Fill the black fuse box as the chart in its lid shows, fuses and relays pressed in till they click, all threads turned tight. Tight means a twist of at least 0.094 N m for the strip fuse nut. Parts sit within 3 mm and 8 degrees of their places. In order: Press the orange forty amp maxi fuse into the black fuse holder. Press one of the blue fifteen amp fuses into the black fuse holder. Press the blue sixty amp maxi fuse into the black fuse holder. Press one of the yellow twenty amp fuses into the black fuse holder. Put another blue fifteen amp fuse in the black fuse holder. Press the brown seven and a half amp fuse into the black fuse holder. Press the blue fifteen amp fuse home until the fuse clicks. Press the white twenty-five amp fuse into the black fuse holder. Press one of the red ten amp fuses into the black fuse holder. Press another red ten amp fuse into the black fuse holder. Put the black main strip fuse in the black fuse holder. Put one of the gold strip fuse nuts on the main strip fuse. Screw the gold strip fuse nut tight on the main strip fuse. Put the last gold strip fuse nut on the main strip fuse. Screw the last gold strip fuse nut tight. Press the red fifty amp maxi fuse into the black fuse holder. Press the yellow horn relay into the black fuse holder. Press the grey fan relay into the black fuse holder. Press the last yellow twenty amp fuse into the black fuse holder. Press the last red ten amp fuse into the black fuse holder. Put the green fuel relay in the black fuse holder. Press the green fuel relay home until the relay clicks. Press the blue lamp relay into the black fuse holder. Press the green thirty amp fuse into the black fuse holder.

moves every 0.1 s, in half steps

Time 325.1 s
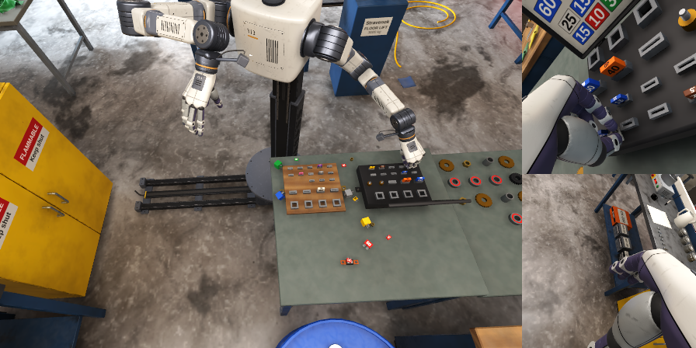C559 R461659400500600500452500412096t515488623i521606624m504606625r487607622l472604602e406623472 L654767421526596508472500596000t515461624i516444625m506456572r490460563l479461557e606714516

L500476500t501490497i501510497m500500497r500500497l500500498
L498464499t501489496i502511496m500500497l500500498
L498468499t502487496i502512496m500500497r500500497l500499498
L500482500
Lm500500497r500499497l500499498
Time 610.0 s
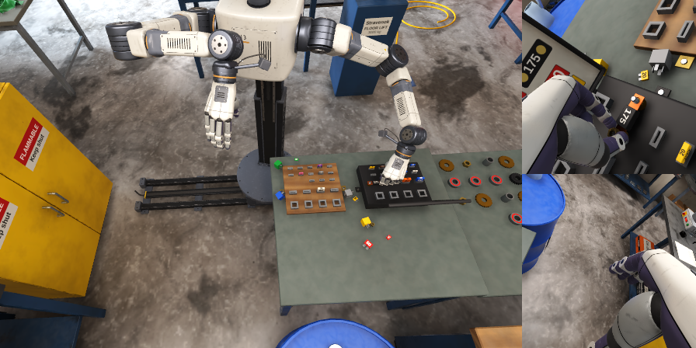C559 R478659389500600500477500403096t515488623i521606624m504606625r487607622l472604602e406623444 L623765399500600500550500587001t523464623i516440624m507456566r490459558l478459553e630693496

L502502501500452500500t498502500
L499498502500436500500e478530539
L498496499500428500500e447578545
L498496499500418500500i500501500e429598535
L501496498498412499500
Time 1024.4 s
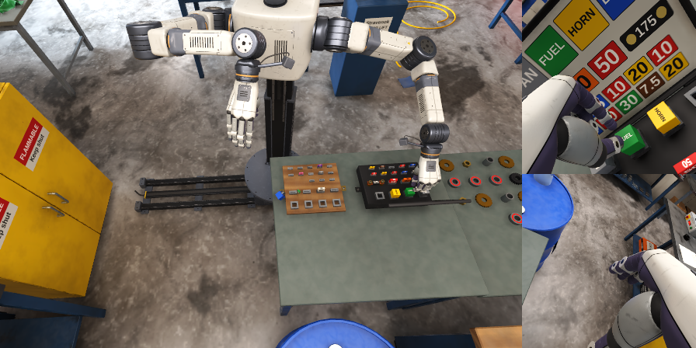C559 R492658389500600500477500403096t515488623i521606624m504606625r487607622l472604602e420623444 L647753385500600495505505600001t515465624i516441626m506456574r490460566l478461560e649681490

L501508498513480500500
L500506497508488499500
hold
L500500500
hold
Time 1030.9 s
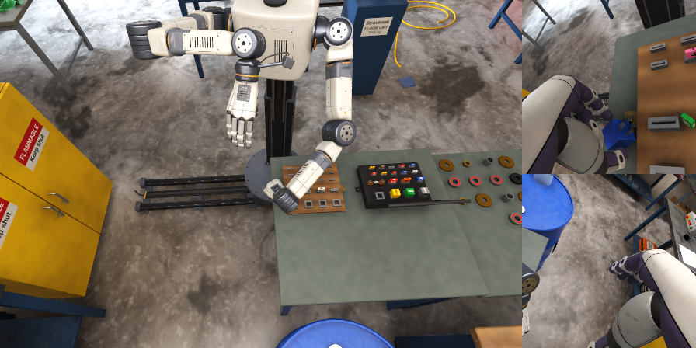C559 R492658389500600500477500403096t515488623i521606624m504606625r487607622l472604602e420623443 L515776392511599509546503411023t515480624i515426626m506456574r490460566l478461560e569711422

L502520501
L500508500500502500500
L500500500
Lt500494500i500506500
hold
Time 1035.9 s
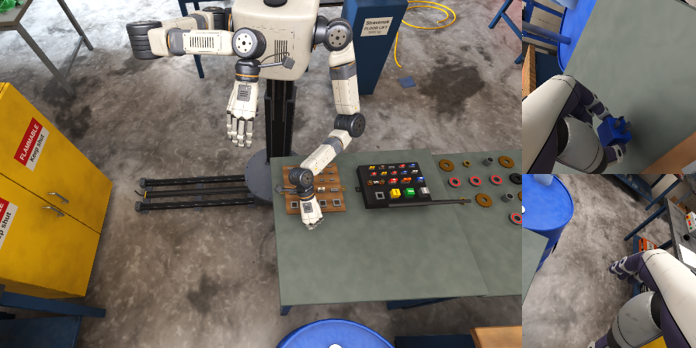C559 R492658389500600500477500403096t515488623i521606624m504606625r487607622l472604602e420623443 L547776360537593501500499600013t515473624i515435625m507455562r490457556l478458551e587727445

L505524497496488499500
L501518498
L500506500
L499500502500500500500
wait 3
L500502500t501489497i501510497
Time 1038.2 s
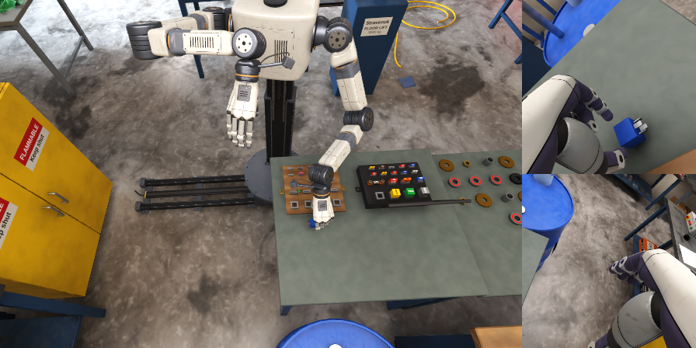C559 R492658389500600500477500403096t515488623i521606624m504606625r487607622l472604602e420623443 L551772360499600501497499600022t515479624i515427625m506457574r490460565l478460558e599727452

L526492500500500560500
L524492499499500561500
L523494501499500561500
L523498501500500560500
L523498501500500557500
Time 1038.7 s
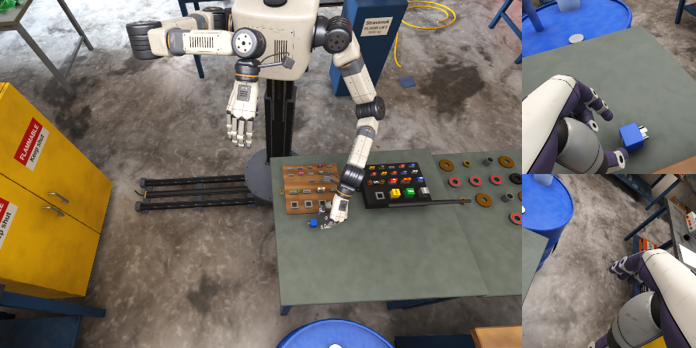C559 R492658389500600500477500403096t515488623i521606624m504606625r487607622l472604602e420623444 L554770360452588499498500600023t515480624i515427625m506457574r490460566l479460559e612724461

L518504500498500543500
L510512501500498526500
L501510498501498514500
L497504500
hold
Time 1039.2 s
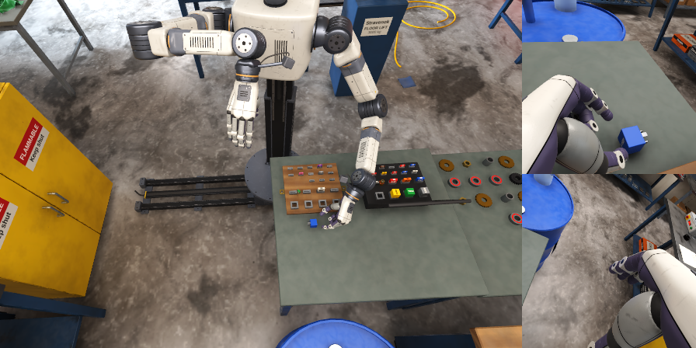C559 R492658389500600500477500403096t515488623i521606624m504606625r487607622l472604602e420623443 L557771360429571498497500600023t515480624i515427625m506457574r490460566l479460559e614724463

hold
hold
hold
L487508500
L473516501
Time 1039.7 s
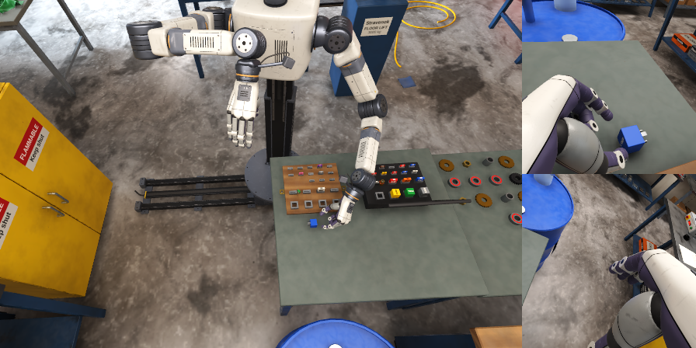C559 R492658389500600500477500403096t515488623i521606624m504606625r487607622l472604602e420623443 L556772360429571498497500600023t515480624i515427625m506457574r490460566l479460559e613724463

L465526502
L465530502500498500500
L476528501
L492524501
L500514500
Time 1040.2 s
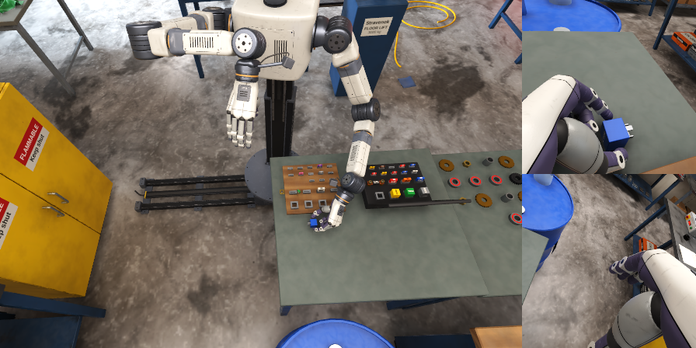C559 R492658389500600500477500403096t515488623i521606624m504606625r487607622l472604602e420623443 L549779360429571498496500600023t515480624i515427625m506457574r490460566l479460559e607727462

hold
hold
Lt501495500i500505500
hold
Lt500495500i500505500
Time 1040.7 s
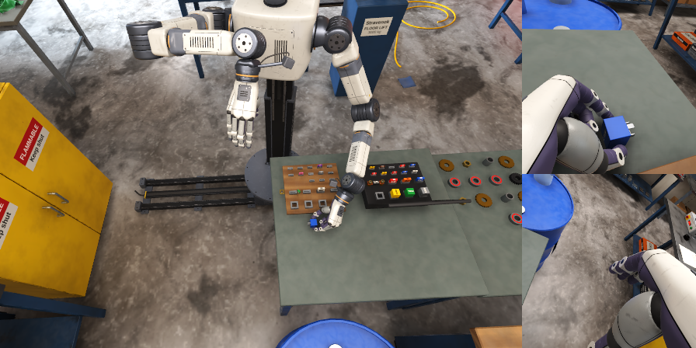C559 R492658389500600500477500403096t515488623i521606624m504606625r487607622l472604602e420623443 L549779360429571497496500600018t515476624i515430625m506457574r490460566l479460559e607727462

Lt500496500i500505500
Lt500497500i500505500
Lt500497500i500505500
Li500504499
Lt501492498i501508497m500500498r500500498l500500498
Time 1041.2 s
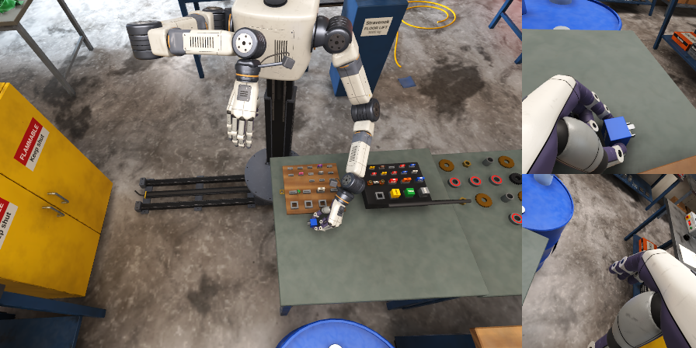C559 R492658389500600500477500403096t515488623i521606624m504606625r487607622l472604602e420623443 L549779360429571497496500600013t515474625i515434626m506457574r490460566l479460559e607727462

Lt501486496i502513496m500500497r500500497
Lm500500497l501500497
Lt501486496i502513496m500500497r500500497
L500490500i502514496m500500497r500500497l501499498
L500480500m500500497l500500498
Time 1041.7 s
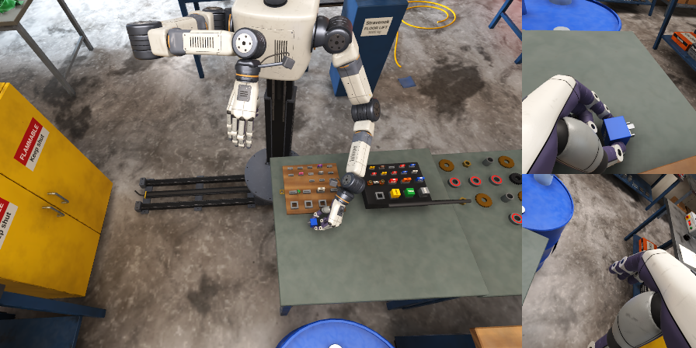C559 R492658389500600500477500403096t515488623i521606624m504606625r487607622l472604602e420623443 L549778360429571497496500600012t515472624i516435625m506456569r490460561l479460555e607727462

L500468500m500500497r500500497l500500498
L500464500
L500476500m500500497r500499497l500499498
hold
Lm500500497r500499498l500499498
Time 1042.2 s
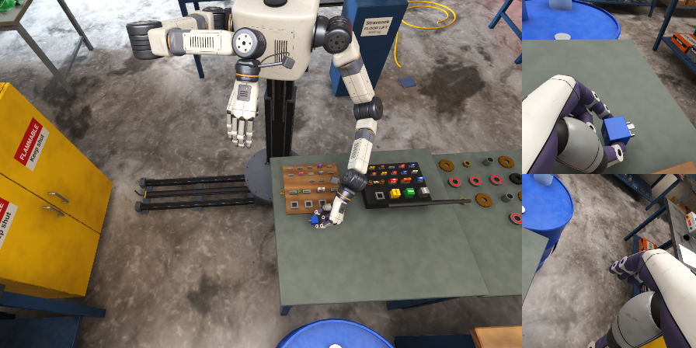C559 R492658389500600500477500403096t515488623i521606624m504606625r487607622l472604602e420623443 L549772360429571497496500600012t515472624i516435625m506456564r490459557l478459552e610726463

L500500500
L500496500497500500500
L500482500490504497500m500499499r500499499l500499499
L500464503482508490500
L503442503472514484500
L506430505461520481500r499499499
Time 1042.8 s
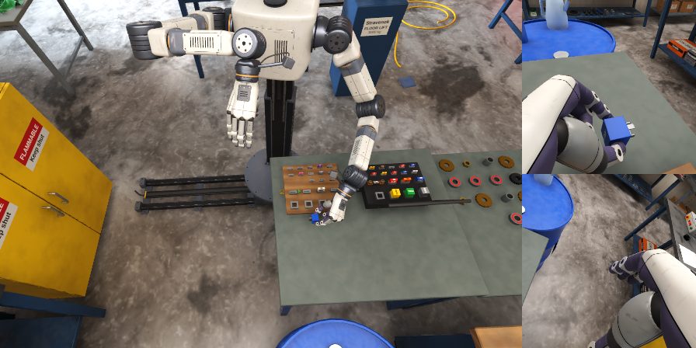C559 R492658389500600500477500403096t515488623i521606624m504606625r487607622l472604602e420623443 L550765361434575492502513599012t515472624i516435625m506455563r490458556l478458551e613724464

L518432510458524478500
L527444515460524477500
L536458517462522476500
L538474516468520479500
L540486515476518482500
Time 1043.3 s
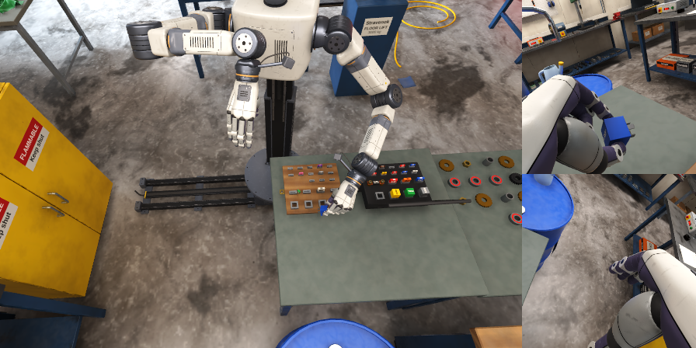C559 R492658389500600500477500403096t515488623i521606624m504606625r487607622l472604602e420623443 L558752364448582476528542586012t515472624i516435625m506455563r489457556l478458551e627714468

L538492514479514485500
L535494514482512485500
L537498515482514485500
L540498518482516485500
L544500519480514483500
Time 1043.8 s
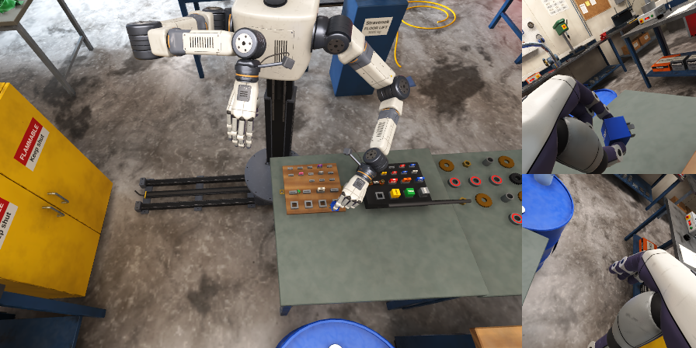C559 R492658389500600500477500403096t515488623i521606624m504606625r487607622l472604602e420623443 L568751367457584468545551573012t515472624i516435625m506455563r489457556l478458551e632710474

L548500517478516479500
L551502519478518476500
L559500523476520475500
L565502525475522471500
L574502527473524467500e509492536
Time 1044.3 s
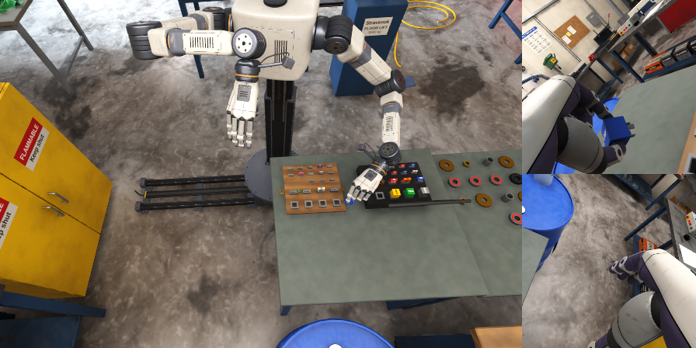C559 R492658389500600500477500403096t515488623i521606624m504606625r487607622l472604602e420623443 L584751373469584456568552552012t515472624i516435625m506455563r489457556l478458551e632712484

L578502528471524463500e512486533
L581502531472526461500
L582502532472526459500
L584502531473526457500
L579504530476524457500
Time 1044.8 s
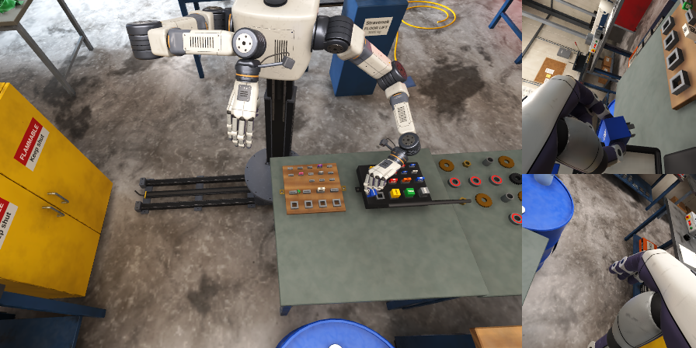C559 R492658389500600500477500403096t515488623i521606624m504606625r487607622l472604602e420623443 L606751381487579440592532522012t515472624i516435625m506455563r489457556l478458551e634708493

L568516525477524455500
L551530519479522456500e507488516
L529542512486516467500
L510544503493508481500
L500530500496504492500
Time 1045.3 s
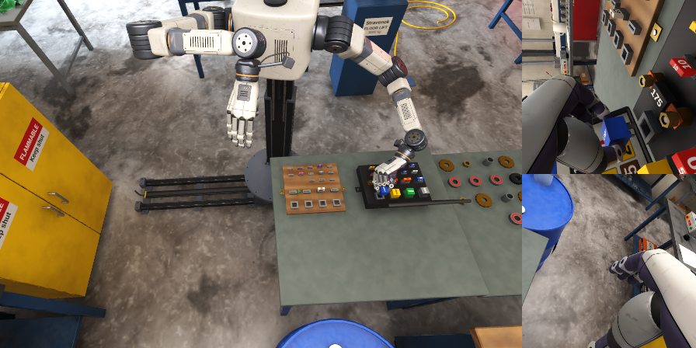C559 R492658389500600500477500403096t515488623i521606624m504606625r487607622l472604602e420623443 L618759385501571430600502503012t515472624i516435625m506455563r489457556l478458551e635707496

hold
hold
hold
L500508500504498498500
L502516501507498498500
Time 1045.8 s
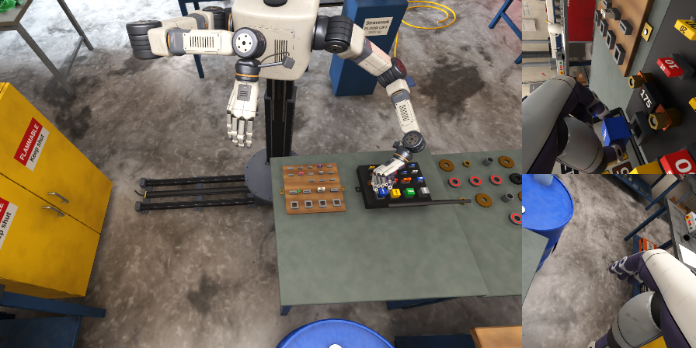C559 R492658389500600500477500403096t515488623i521606624m504606625r487607622l472604602e420623443 L618761385502572430600500503012t515472624i516435625m506455563r489457556l478458551e634708496

L502520501507498498500
L500518503
L500514503t503487496r500499500
hold
hold
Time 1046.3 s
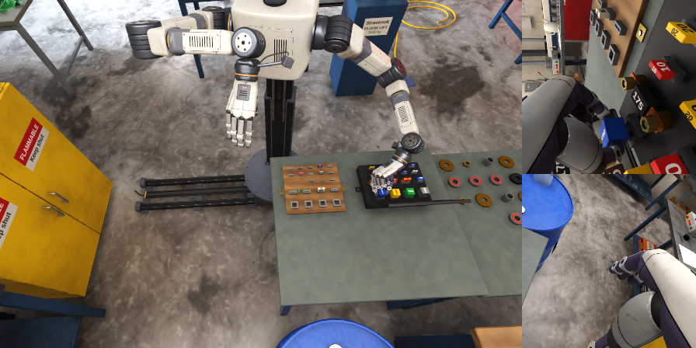C559 R492658389500600500477500403096t515488623i521606624m504606625r487607622l472604602e420623443 L618763386503573432600500504012t513472623i515435625m506455563r490457556l478458551e634708495

hold
Lt505483496i502517495
L503508500t506474491i504526490m500500501r500500501
Lt507471489i505529488
L503510500
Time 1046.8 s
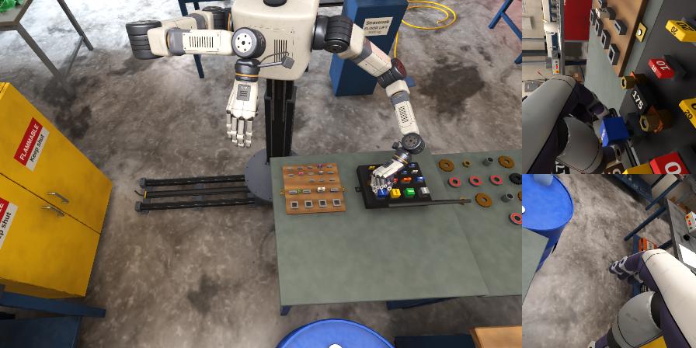C559 R492658389500600500477500403096t515488623i521606624m504606625r487607622l472604602e420623443 L618763385503573432600500504011t514471623i516435625m506455563r490457556l478458551e634708495

L502516501503500500500m500499500r500500499
L502522504
L503526505504500501500
L503530505
Lt505472490i503530487
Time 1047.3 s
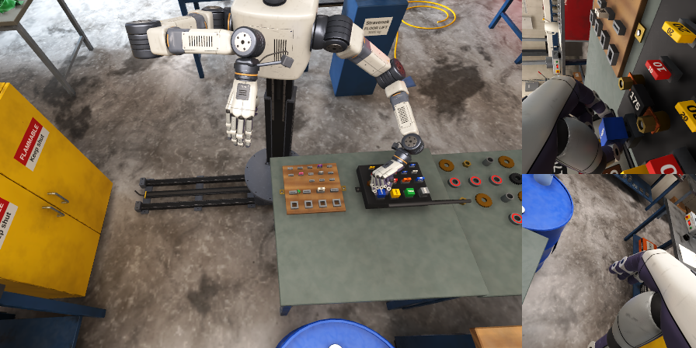C559 R491658390500600500477500403096t515488623i521606624m504606625r487607622l472604602e420623443 L618764386503573432600500504011t512470623i517434625m506455563r490457556l478458551e634709494

hold
hold
hold
L501512498501502498500t507475491i504528489
L501502496500502497500t505482495i503520494
L501502496t501494499i498508498
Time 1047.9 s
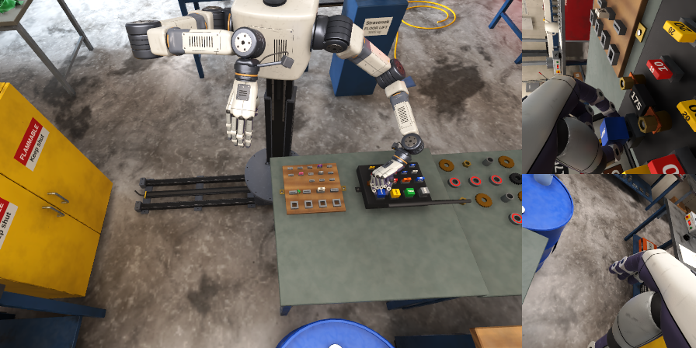C559 R492658389500600500477500403096t515488623i521606624m504606625r487607622l472604602e420623443 L617763385503573431600500504011t513471623i524435626m506455563r490457556l478458551e634709495

L502506501501500498500t497501500i492498500
L500504500500500500500t498502500i497497500
L501502498t500503500i499495500
Lt500502499
Li499499500
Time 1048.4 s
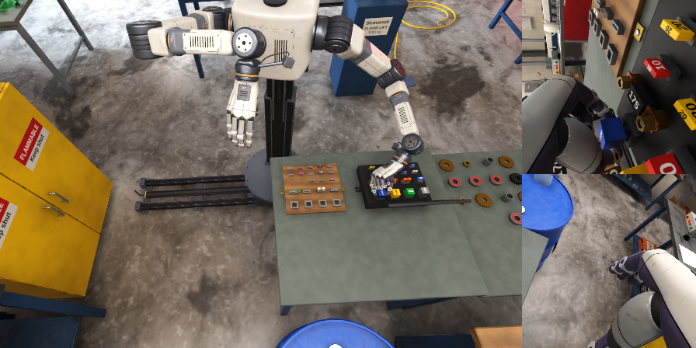C559 R492658389500600500477500403096t515488623i521606624m504606625r487607622l472604602e420623443 L618764385503573432600500504017t510475623i516430626m506455563r490457556l478458551e634709494

Lt502502501m500501505r500502504l501502503
L499496502t503502501i499500500m500502507r500501504l501503505
L499480502t504502501m500502508r500502507l500501503
L500466500502498501500m500501504l500501505e516480506
L501466498505490509500m500500503r500500503e516480503
